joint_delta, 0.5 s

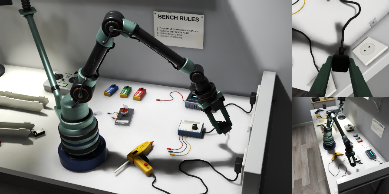R joints 30 23 106 26 60, 440 -256 137, 36 -21 -91, 93 3 36, 35. Camera -241 -1143 995, 34 76 -55, 90 -44 -5

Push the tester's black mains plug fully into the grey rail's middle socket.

R512511487361108490
